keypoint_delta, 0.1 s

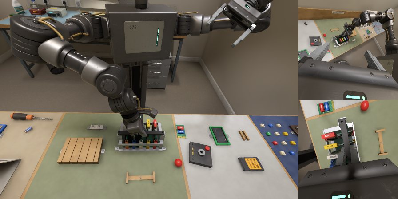R 14 524 321, 37 93 2, 4 0 -100, 15. L 278 167 526, -66 58 -47, -72 -33 61, 110. Base. Camera 639, 5 71 70, 100 -7 0

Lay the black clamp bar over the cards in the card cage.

R500506500501500485500500515 L500500500 B500500500
